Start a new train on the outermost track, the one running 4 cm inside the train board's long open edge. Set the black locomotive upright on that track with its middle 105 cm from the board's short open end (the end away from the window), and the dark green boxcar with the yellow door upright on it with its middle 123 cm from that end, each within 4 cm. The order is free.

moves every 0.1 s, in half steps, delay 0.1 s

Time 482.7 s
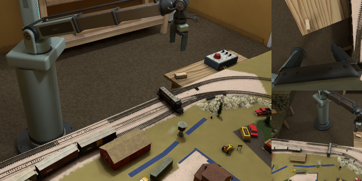C535 R563680611503600501544500410094e540631620

hold
R498500489498490498500
R496498471495472495500
R491494451489454492500
R491494443485440491500
R489494443485434493500
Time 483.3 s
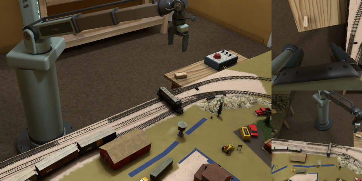C535 R562679603508600496568492427094e536631615

R490494445483432495500
R492494447481430494500
R494494450478432496500
R493494452478432498500
R493494454475430501500
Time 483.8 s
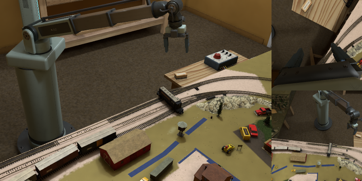C535 R560678590517598487596481480094e529630608

R493496454475430503500
R492496456475432503494
R492496458475436503500
R494494460473434505490
R494494458470432508500
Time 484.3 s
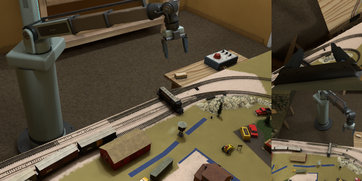C535 R558677579524595479592485537091e525631603

R494494460469436510492
R494496458469436512500
R494496460469436512496
R494496460467436514500
R493496462467438514495
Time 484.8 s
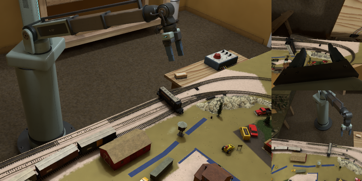C535 R557675568531590469552512585075e519632598

R494498460466438518500
R492496460466440520496
R493496462464440519500
R493496462463440521495
R493498462463442523500
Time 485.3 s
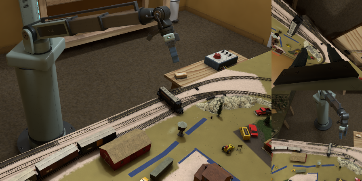C535 R555675559536585461504541591062e516634595

R494498460462442525496
R492498458462442525500
R492498460462444525495
R492498460462446527500
R494500460462448529495
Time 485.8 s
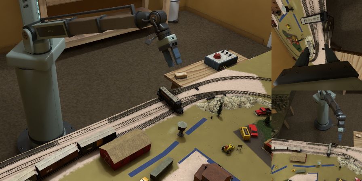C535 R553674548540578452447563557052e511637589

R492500458461450531500
R492500458459448533495
R491498455459448533500
R492500456461450533497
R491502455460452535500
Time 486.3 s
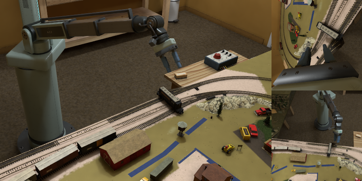C535 R552674538543572445418556510039e508640584

R491504453458454537500
R488508449458454539500
R490510447459454541500
R488518447462458539500
R488526447466462538500
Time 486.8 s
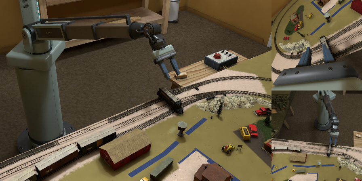C535 R549676524544565437412517456039e505646575

R489534455476474528500
R494538470489488516500
R496530487499498506500
hold
hold
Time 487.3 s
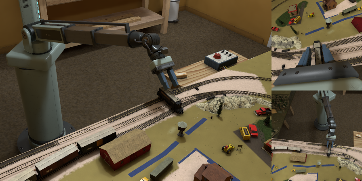C535 R547683517542564436417500445039e505653570

R500504500
R504518499502504500500
R507534497504506503500
R507548497504506503500
R504552499
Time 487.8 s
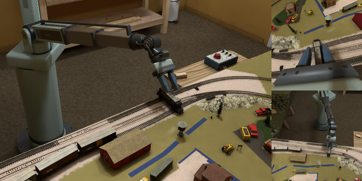C535 R548688517540566436415500447039e506655569

R502544500
R500530500
R500516500
R500506500
hold
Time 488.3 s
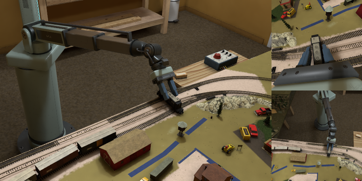C535 R548696517539566436415500448039e507664569

R500500500502500500483
hold
R500498500500500500500
hold
hold
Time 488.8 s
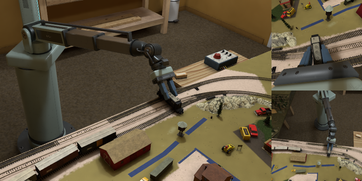C535 R548696517539566436415500448031e507663569

hold
hold
hold
hold
R500500500500500500510
R500500500500500500504
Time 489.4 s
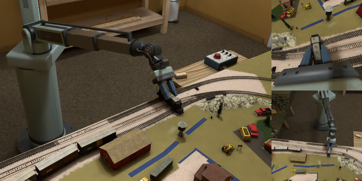C535 R548696517539566436415500448030e507663569

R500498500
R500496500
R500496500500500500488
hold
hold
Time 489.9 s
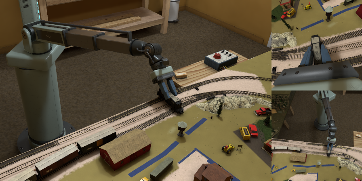C535 R548696517539566436415500448027e507663569

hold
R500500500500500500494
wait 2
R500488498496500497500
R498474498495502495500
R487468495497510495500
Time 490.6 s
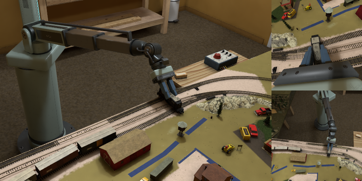C535 R548694516540564435414501448027e507662569

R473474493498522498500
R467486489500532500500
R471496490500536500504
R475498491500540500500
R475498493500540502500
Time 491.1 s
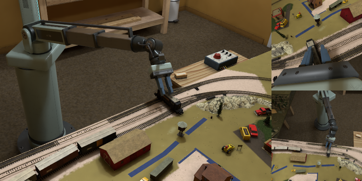C535 R542690514525564427405502469028e508659571

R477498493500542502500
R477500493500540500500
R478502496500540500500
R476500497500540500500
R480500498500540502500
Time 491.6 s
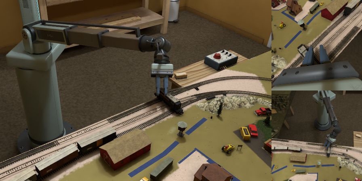C535 R536690513498564423400501504022e517659572

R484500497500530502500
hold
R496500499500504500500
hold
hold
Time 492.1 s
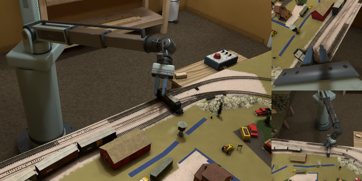C535 R534690512484563424402501521022e523659571

R504492501500500500517
R510484502500498500500
R518484504500490500500
R522490502500480500500
R522494504500472500500
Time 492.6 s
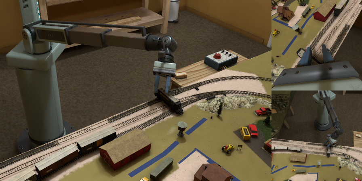C535 R537687513489564424401501515039e523656571

R518496502500466500500
R514498501500464500500
R514500501500462500500
R516500503500462500500
R515498505500462500500
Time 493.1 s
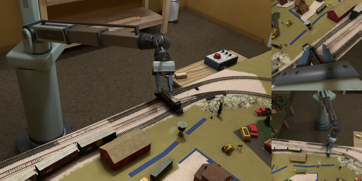C535 R540687513511564424401500486039e516656572

R513498505500464500500
R513500505500464500500
R516500503500464500500
R515500505500464500500
R519502506500468500500
